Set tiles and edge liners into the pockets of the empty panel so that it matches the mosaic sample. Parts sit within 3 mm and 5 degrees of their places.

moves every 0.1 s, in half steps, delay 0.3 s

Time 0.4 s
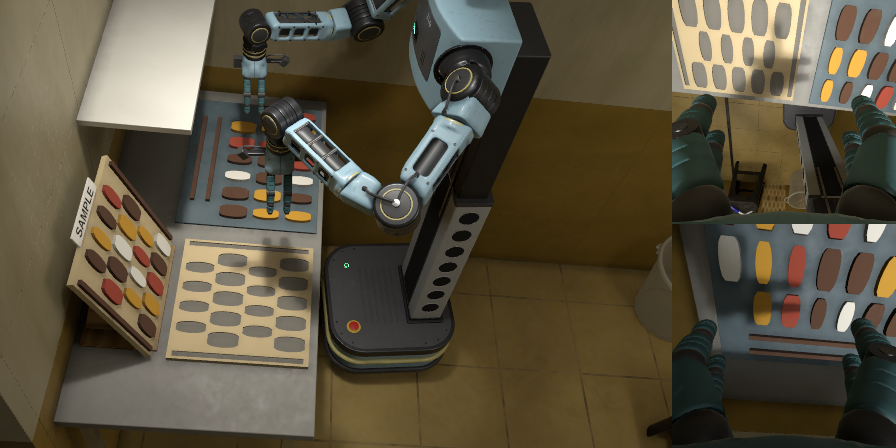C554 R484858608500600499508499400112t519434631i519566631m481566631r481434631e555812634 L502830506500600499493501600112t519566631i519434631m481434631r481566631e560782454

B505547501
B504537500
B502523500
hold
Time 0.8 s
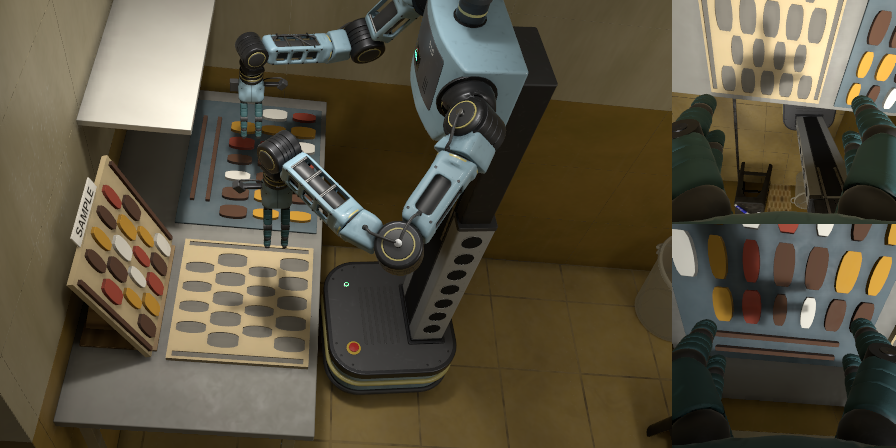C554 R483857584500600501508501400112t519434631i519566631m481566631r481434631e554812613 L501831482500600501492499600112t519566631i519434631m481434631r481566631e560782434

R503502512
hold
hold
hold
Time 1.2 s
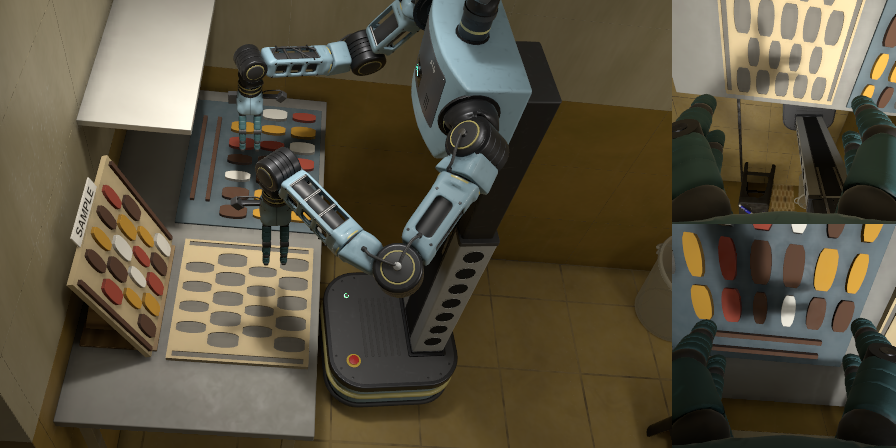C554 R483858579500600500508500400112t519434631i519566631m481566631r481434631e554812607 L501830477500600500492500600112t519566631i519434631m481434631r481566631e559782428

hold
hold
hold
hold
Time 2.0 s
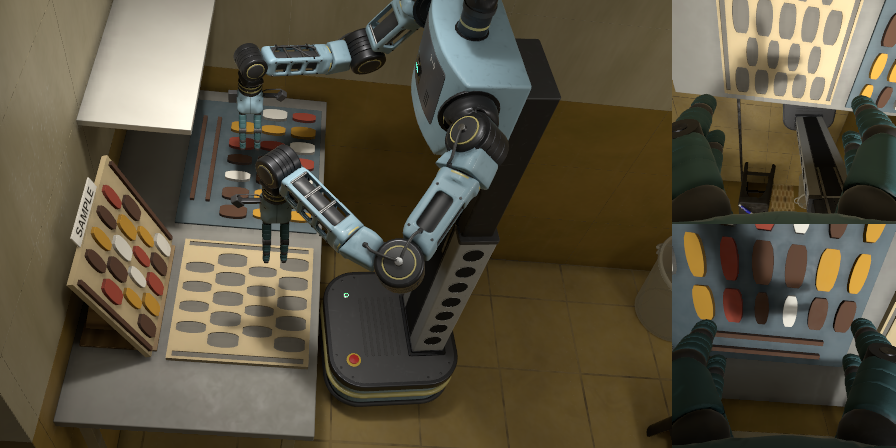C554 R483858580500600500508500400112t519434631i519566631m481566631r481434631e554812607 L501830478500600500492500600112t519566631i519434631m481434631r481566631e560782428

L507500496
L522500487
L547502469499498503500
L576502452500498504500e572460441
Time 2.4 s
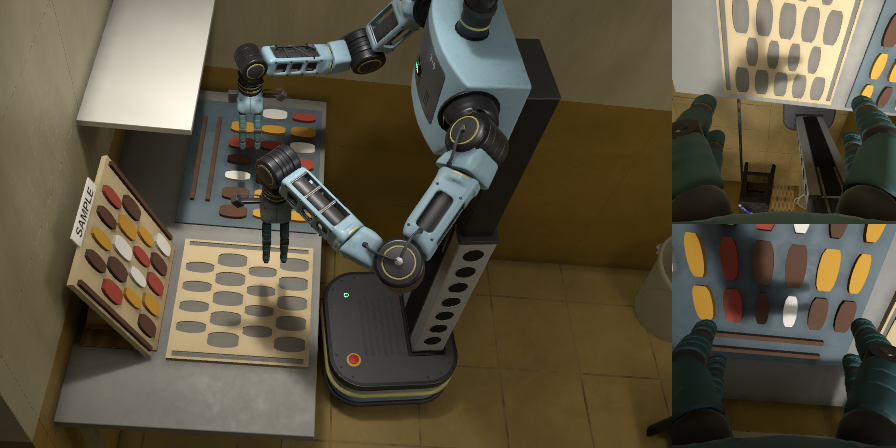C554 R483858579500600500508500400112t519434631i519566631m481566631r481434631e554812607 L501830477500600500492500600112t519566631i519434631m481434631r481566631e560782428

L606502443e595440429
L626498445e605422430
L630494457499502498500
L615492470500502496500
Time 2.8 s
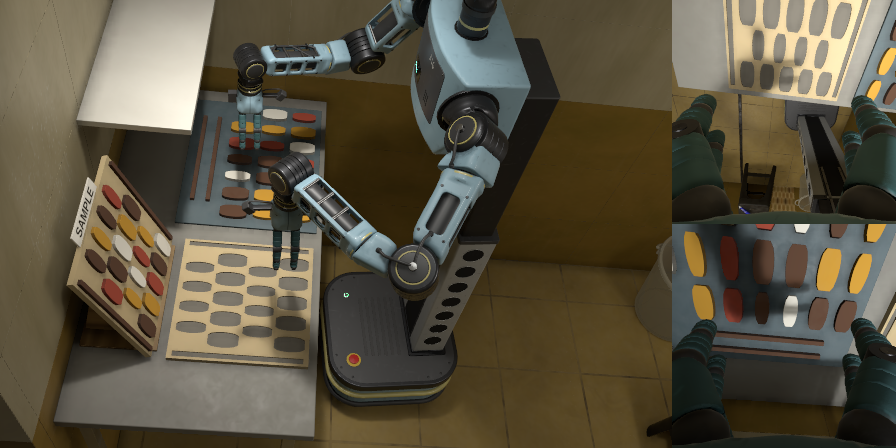C554 R483858580500600500508500400112t519434631i519566631m481566631r481434631e554812607 L511831471498600500491500600112t519566631i519434631m481434631r481566631e570777420

L582492485
L546496495
hold
hold
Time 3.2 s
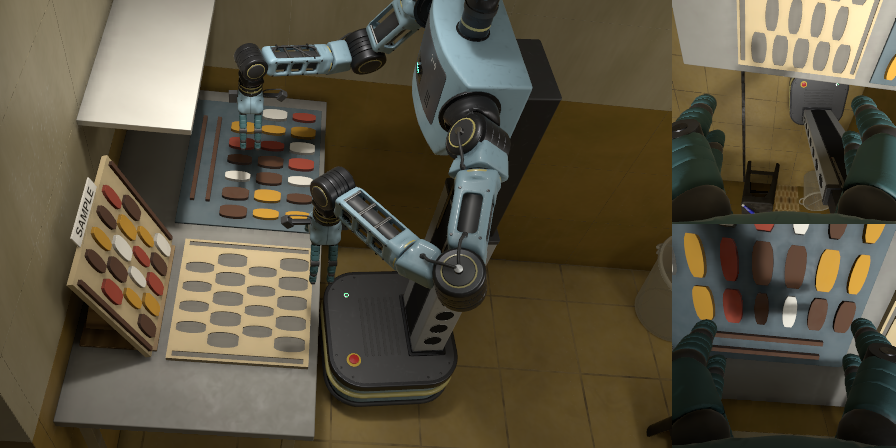C554 R483858579500600500508500400112t519434631i519566631m481566631r481434631e554811607 L530830465498600500492500600112t519566631i519434631m481434631r481566631e584764412

hold
hold
hold
hold
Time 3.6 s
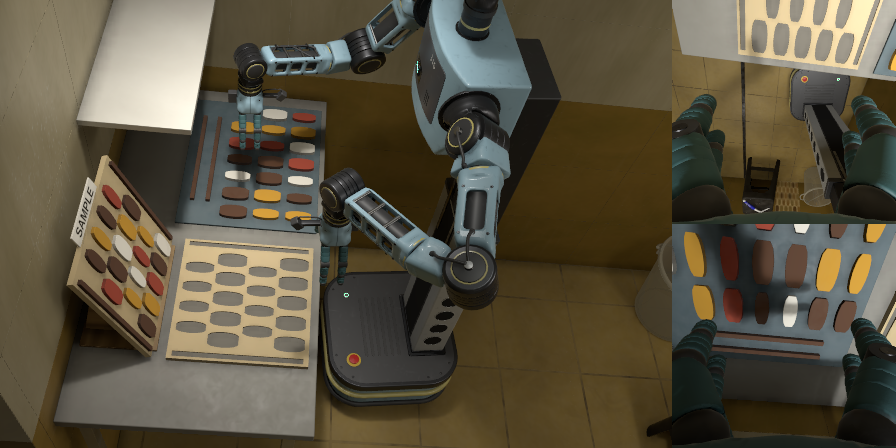C554 R483858579500600500508500400112t519434631i519566631m481566631r481434631e554811607 L532830465499600500492500600112t519566631i519434631m481434631r481566631e586763412

hold
L504496502
L505496504
hold
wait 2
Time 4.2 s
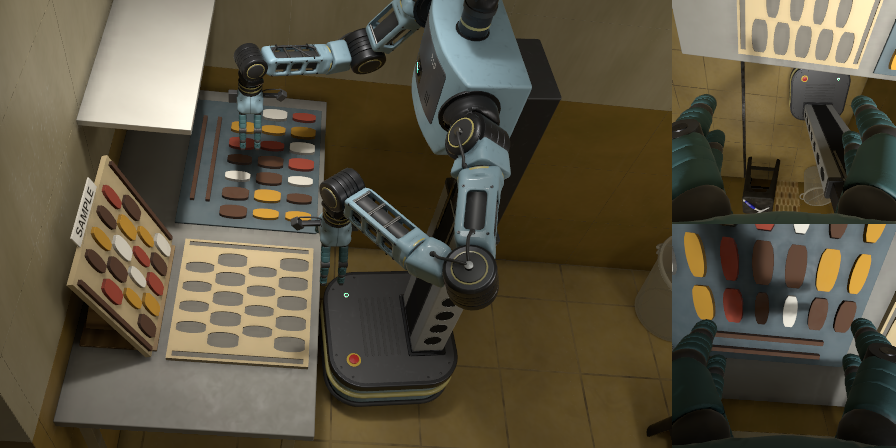C554 R483858579500600500508500400112t519434631i519566631m481566631r481434631e554811607 L532830465499600500492500600112t519566631i519434631m481434631r481566631e586763412

R503498501
R494486487498500504500
R480454456493502511500e478488502
R467410410487504522500e458476504
R469366362479506531500e438460509
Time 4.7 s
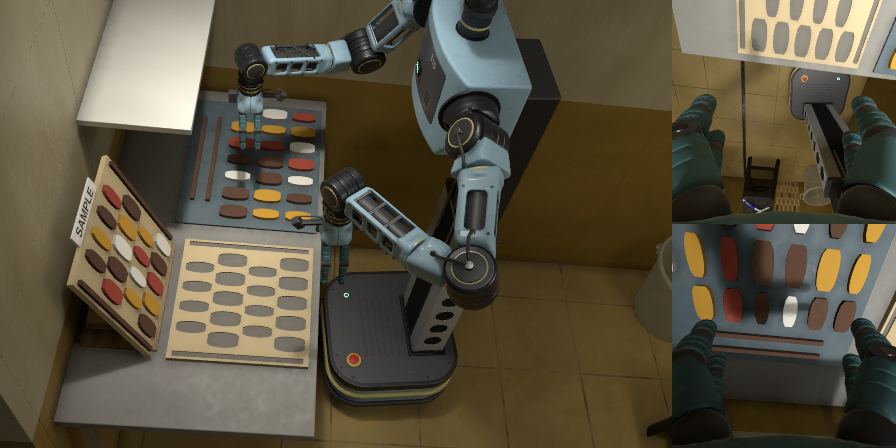C554 R483857579500600500508500400112t519434631i519566631m481566631r481434631e554811607 L532830465499600500492500600112t519566631i519434631m481434631r481566631e586763412

R493334322471506534500e423444511
R540322299465504528500e413428515
R599334300467500515500e406412519 L503500501
R659372330474500499500e409400520
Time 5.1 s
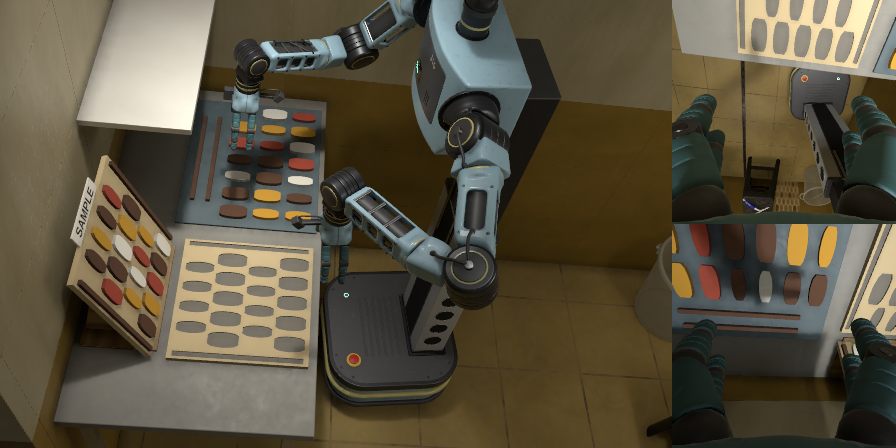C554 R478839560485599492506492400112t519434631i519566631m481566631r481434631e546806608 L532830465499600500492500600112t519566631i519434631m481434631r481566631e586763412

R704422385488502484500e417392524
R724470449502508473500e430390528
R719508511516514465500e445394529
R696528557527520463500e458402527
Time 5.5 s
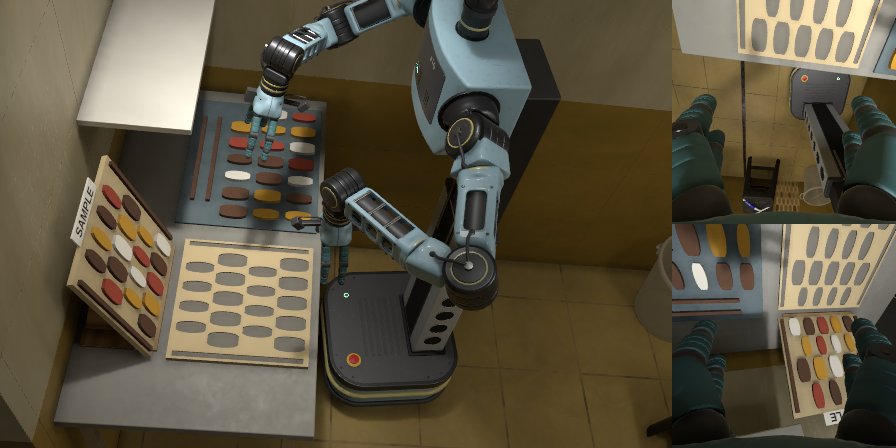C554 R497816530478595478505479402112t519434631i519566631m481566631r481434631e531792610 L532830465500600500492500600112t519566631i519434631m481434631r481566631e586763412

R658532580532522467500e471418525
R617526579530520473500e481436519
R573518559522514482500e488458512
R538508533
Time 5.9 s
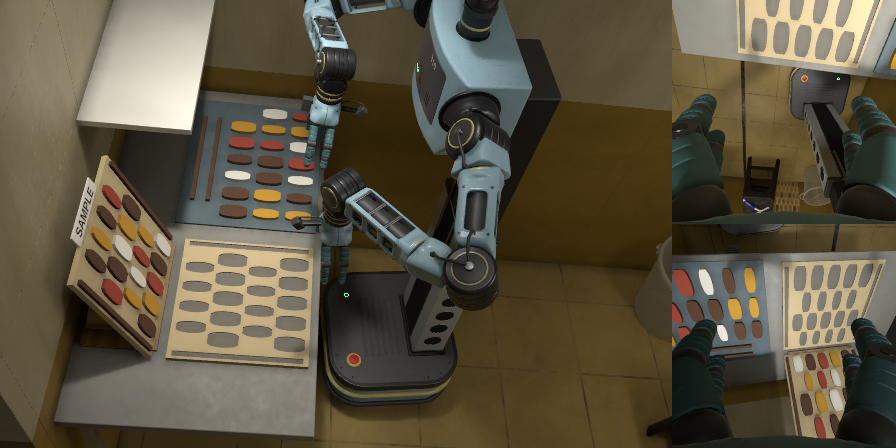C554 R529819534492599490493489401112t519434631i519566631m481566631r481434631e523776615 L532830465499600500492500600112t519566631i519434631m481434631r481566631e586763412

R516504516506504494500
hold
hold
hold
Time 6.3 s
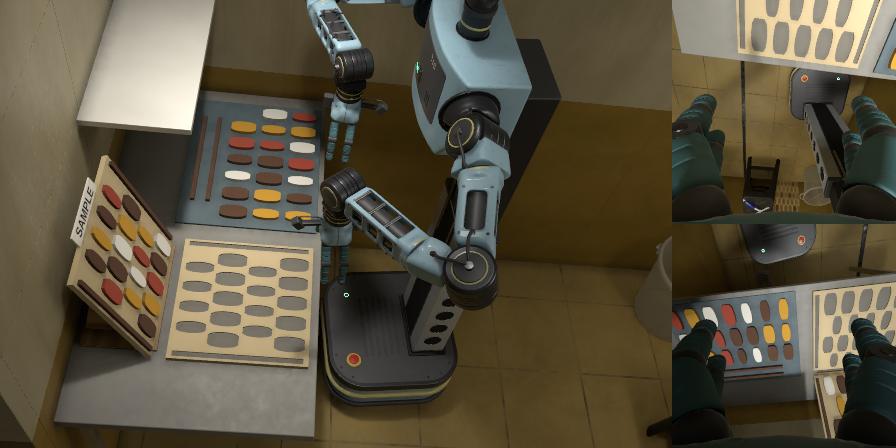C554 R538821542499600499487499401112t519434631i519566631m481566631r481434631e522771616 L532830465499600500492500600112t519566631i519434631m481434631r481566631e586763412

hold
hold
R505498504
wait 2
R504500502
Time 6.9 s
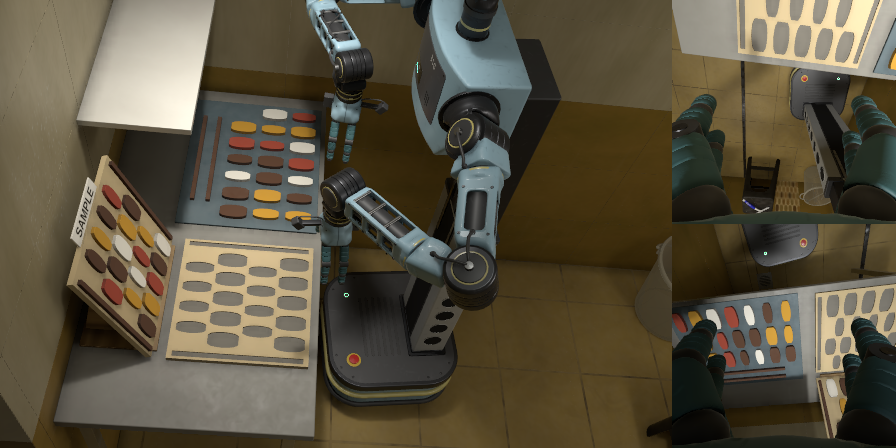C554 R539821542500600500486500401112t519434631i519566631m481566631r481434631e522771616 L532830465499600500492500600112t519566631i519434631m481434631r481566631e586763412

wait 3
R502508503e500508500 L501508502e497510502
R502520503e500522500 L501520502e497522502
R502538503e500538500 L504536502e498540501
R501552502e500552500 L504552502e498554501
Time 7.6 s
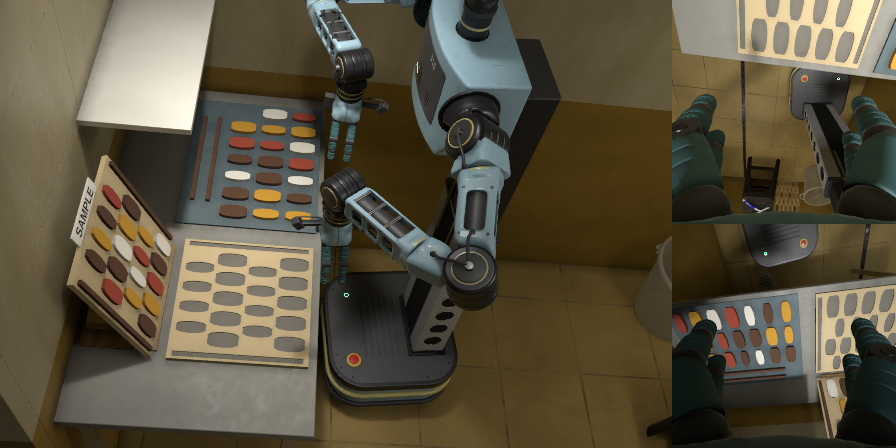C554 R539821542500600500486500401112t519434631i519566631m481566631r481434631e522771616 L532830465499600500492500600112t519566631i519434631m481434631r481566631e586763412

R501566502e502562499 L503566501e498564501
R503574501e503568501 L501574502e497568502
R504570502e503564501 L501568502e497566502
R504562502e500560500 L502560503e497562502
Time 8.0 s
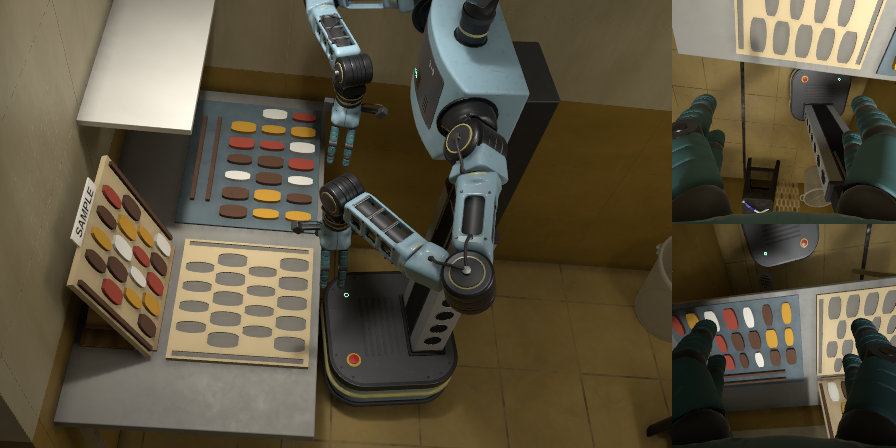C554 R539827542500600500486500401112t519434631i519566631m481566631r481434631e522778617 L532836465499600500492500600112t519566631i519434631m481434631r481566631e586770412

R502556503e500558500 L502554503500500500500e498560501
R502556503e500558500 L502556503e498560501
R501556502e500558500 L501556502e498560501
R501556502e500556500 L501556502e498558501
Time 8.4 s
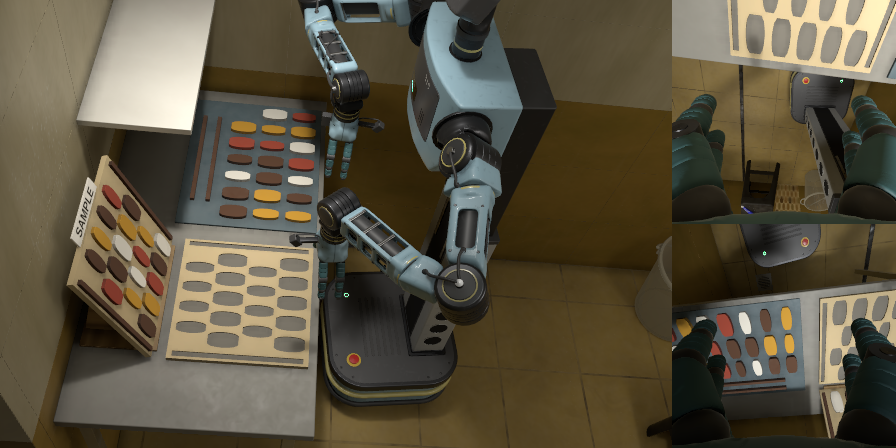C554 R539838542500600500486500401112t519434631i519566631m481566631r481434631e522789617 L532847465500600500492500600112t519566631i519434631m481434631r481566631e586780412

R501554502e500556500 L503554501e498556501
R502554503e500556500 L503554501e498558501
R504552502e500556500 L504552502e500558500
R504546502e499552498 L502546503e500556500
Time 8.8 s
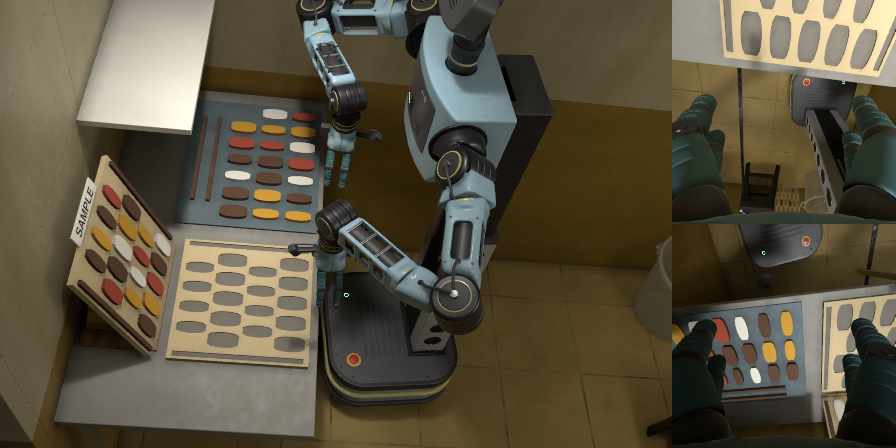C554 R539848542500600500486500401112t519434631i519566631m481566631r481434631e522798617 L532857465500600500492500600112t519566631i519434631m481434631r481566631e586790412

R501534502e499540498 L502532503e498544501
L501518502
R501508502
hold
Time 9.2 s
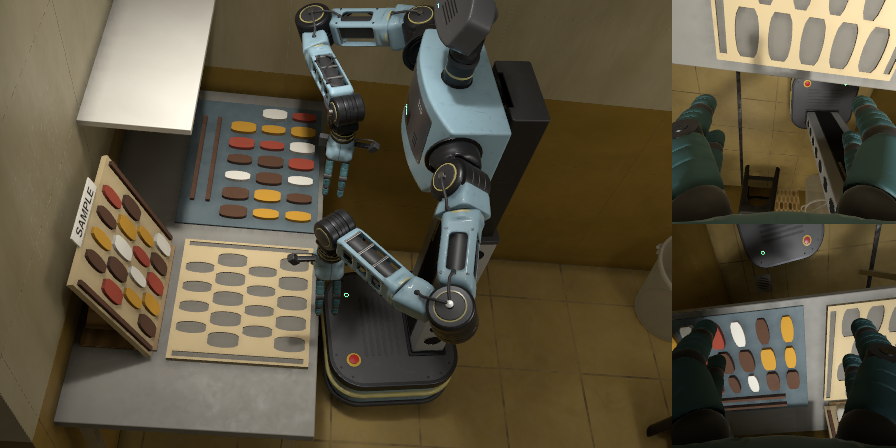C554 R539856542500600500486500401112t519434631i519566631m481566631r481434631e522806617 L532865465500600500492500600112t519566631i519434631m481434631r481566631e586798412

hold
B501501500
B504507502
B508518505
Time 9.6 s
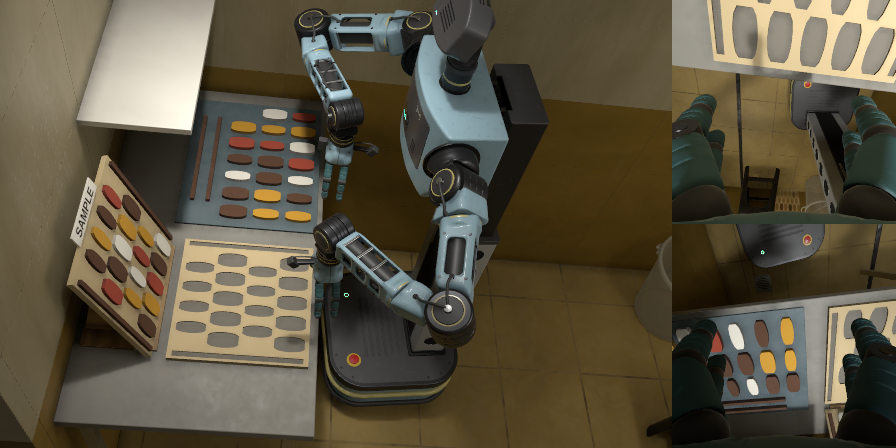C554 R539857542500600500486500401112t519434631i519566631m481566631r481434631e522807617 L532866465500600500492500600112t519566631i519434631m481434631r481566631e586799412

B514530507
B519540509
B523549512
B525555514
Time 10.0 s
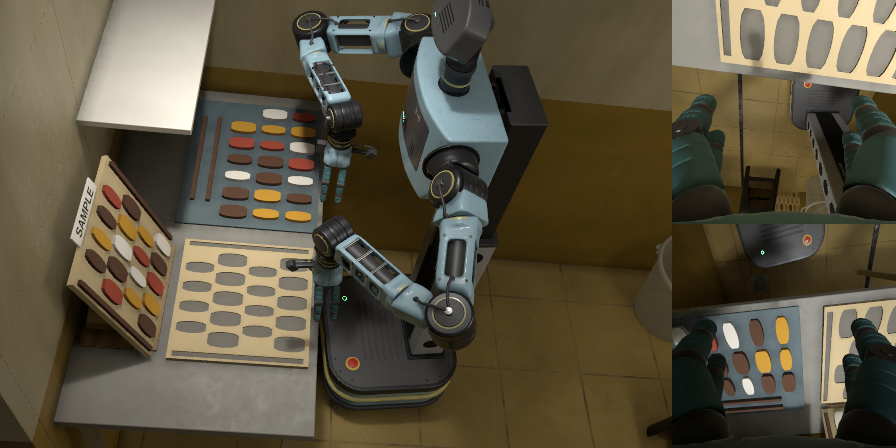C554 R536857536500600499487499401112t519434631i519566631m481566631r481434631e518807609 L531866459500600499491500600112t519566631i519434631m481434631r481566631e584800404

B527558514
B527559514
B527558514
B525555514
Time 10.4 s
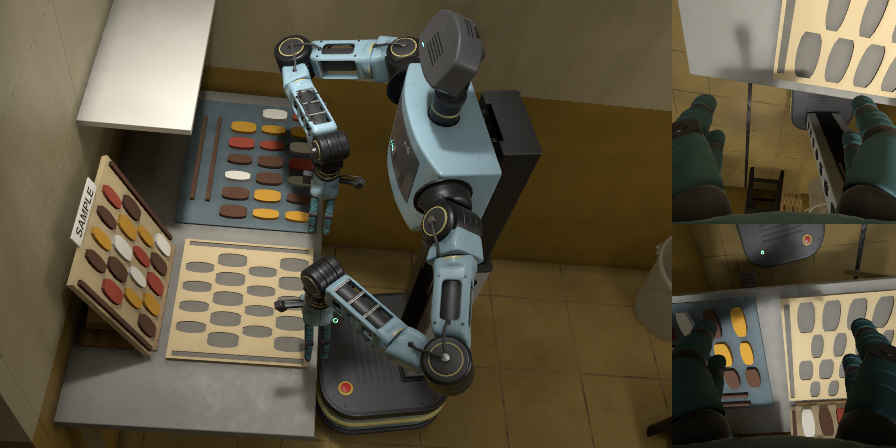C554 R528858509500600500491500400112t519434631i519566631m481566631r481434631e507807582 L525867431500600500487500599112t519566631i519434631m481434631r481566631e581800381

B522549512
B518540510
B514530507
B509518505
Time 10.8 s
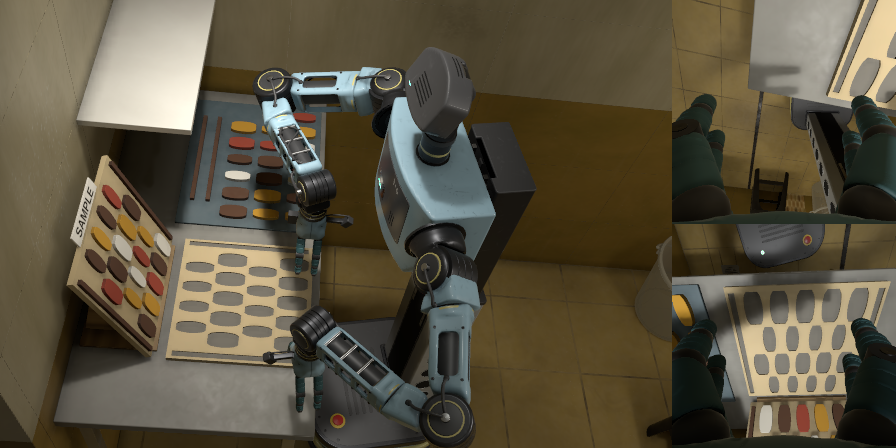C554 R521858481500600500495500400112t519434631i519566631m481566631r481434631e497807554 L521867404500600500483499599112t519566631i519434631m481434631r481566631e579799356

B504507502
hold
hold
hold
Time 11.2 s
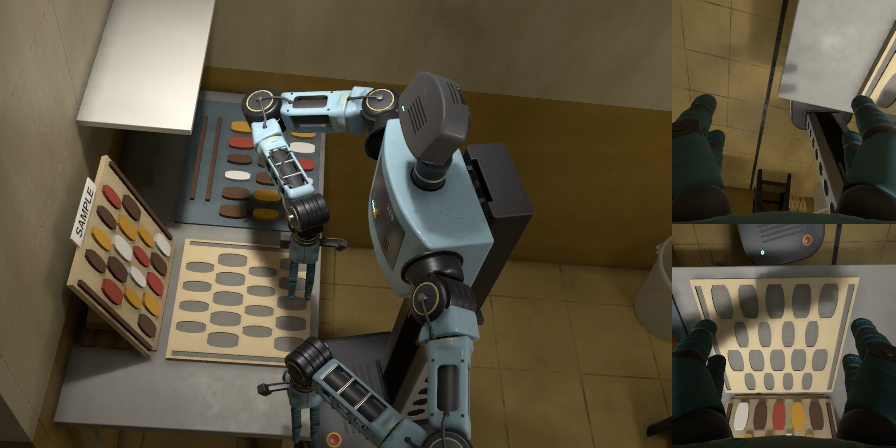C554 R518858471500600500497500400112t519434631i519566631m481566631r481434631e494807544 L519867393500600500482500598112t519566631i519434631m481434631r481566631e578800346

hold
hold
hold
hold
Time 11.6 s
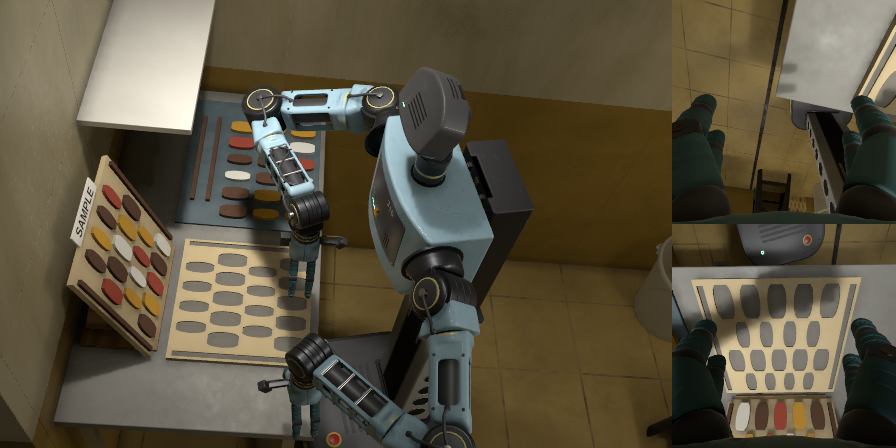C554 R518857472500600500496500400112t519434631i519566631m481566631r481434631e494807544 L520866394500600500482500598112t519566631i519434631m481434631r481566631e578799347

R501500506t500501500i500499500m500499500r500501500
R494504513t500512500i500488500m500488500r500512500
R482508525
R463518550t500511500i500489500m500489500r500511500
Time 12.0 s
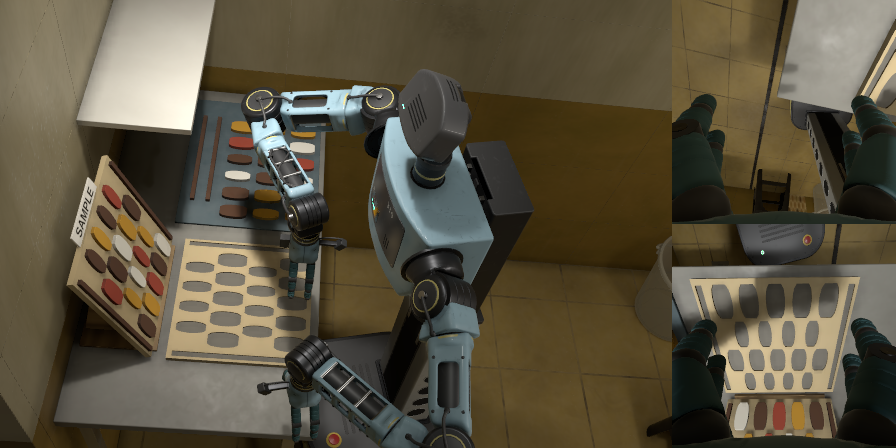C554 R518858472500600500496500400112t519434631i519566631m481566631r481434631e494807544 L519866394500600500482500598112t519566631i519434631m481434631r481566631e578799346

R445528575t500511499i500490499m500490499r500510499
R435538597t500511500i500489500m500489500r500511500
R434542612t500511500i500489500m500489500r500511500
R440544618t500512500i500488500m500488500r500512500
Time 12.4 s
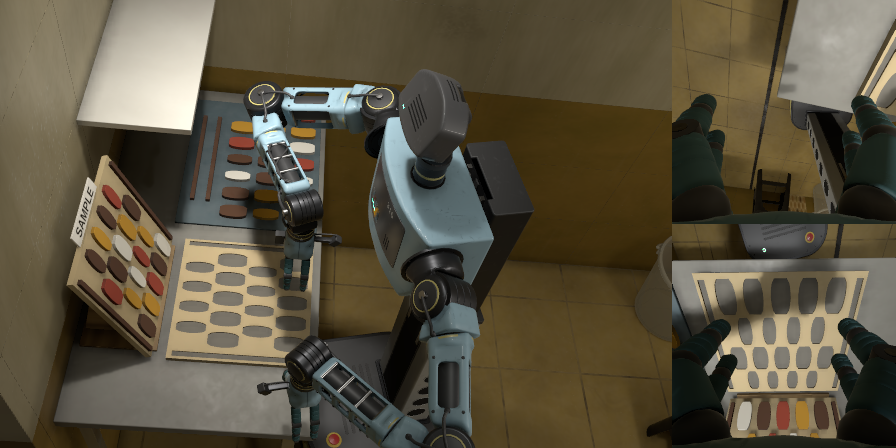C554 R513860477500600500497500400086t519449631i519552631m481552631r481448631e496807552 L519867394500600500482500598112t519566631i519434631m481434631r481566631e578799346

R448546620t500512500i500489500m500489500r500511500
R459546618t500512500i500489500m500489500r500511500
R471546618t500510500i500488500m500488500r500512500
R481546616t500505500i500490500m500490500r500510500
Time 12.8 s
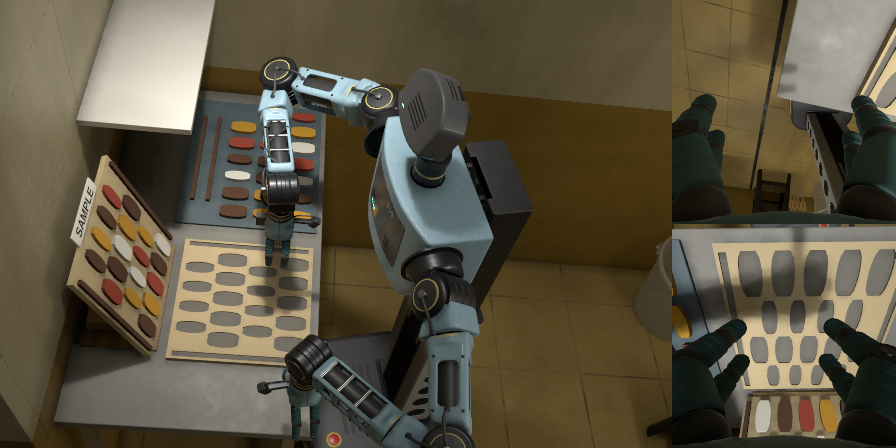C554 R502867495500600499497499400058t519464631i519539631m481539631r481461631e506805572 L519866394500600500482500598112t519566631i519434631m481434631r481566631e578799346

R493546616t500503500i500494500m500494500r500506500
R505546616t500503499i500496499m500496499r500504499
R516546616t500508498i500490497m500490497r500511497
R530546615t500501500i500499500m500499500r500501500
